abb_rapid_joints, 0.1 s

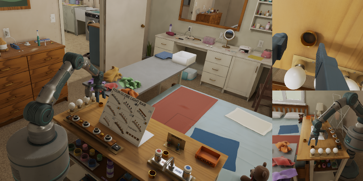R joints -16 52 79 0 48 -74, 662 181 864, 1 0 -100, -100 0 -1, 64. Torso joints 187. Base. Camera -485 -1060 1863, 72 52 -46, 62 -78 7
MoveAbsJ [-16.1,52.3,79.0,-0.1,48.1,-74.1], vmax, fine, tool0;
g_MoveTo 63.6;
Set_torso [186.6];
Set_base [0.0,0.0,0.0];

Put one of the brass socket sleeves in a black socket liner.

MoveAbsJ [-16.0,52.7,78.9,-0.1,47.8,-74.2], vmax, fine, tool0;
